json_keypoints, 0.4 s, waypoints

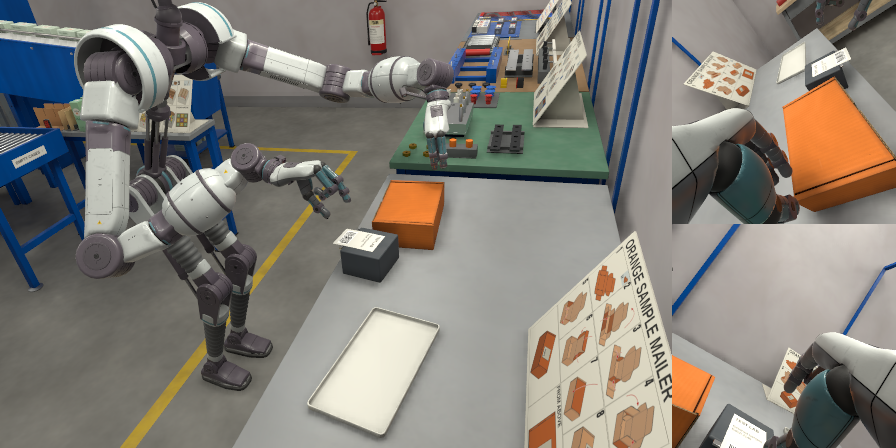R 652 -239 973, 64 -11 -76, 75 -12 65, 41, tips 21 15 153, 22 100 155, 8 55 92. L 848 108 949, 7 1 -100, -26 97 -1, 25, tips 22 -35 153, 30 -80 154, 6 -81 154. Base. Camera 1089 -1250 1565, -34 79 -51, 93 34 -10
{"right": {"points": [574.7, -225.5, 1063.8, 628.5, -235.1, 952.7, 674.6, -242.3, 992.6], "thumb": [21.0, 15.4, 153.5], "index": [21.7, 99.7, 154.6], "middle": [8.1, 54.8, 92.5]}, "left": {"points": [839.7, 107.2, 1069.0, 842.4, 129.7, 949.1, 854.0, 86.6, 949.6], "thumb": [21.7, -35.5, 153.5], "index": [29.9, -80.4, 154.5], "middle": [5.8, -80.5, 154.5]}, "base": [0.0, 0.0, 0.000]}

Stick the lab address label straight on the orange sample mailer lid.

{"right": {"points": [573.8, -224.8, 1054.6, 627.9, -234.1, 943.8, 672.9, -241.3, 982.5], "thumb": [21.0, 17.6, 153.5], "index": [21.2, 97.7, 154.6], "middle": [8.1, 54.8, 92.4]}, "left": {"points": [839.1, 106.4, 1070.1, 841.8, 129.0, 950.1, 853.4, 85.7, 950.6], "thumb": [21.8, -35.5, 153.5], "index": [29.8, -80.6, 154.5], "middle": [5.8, -80.6, 153.6]}, "base": [0.0, -0.1, 0.000]}
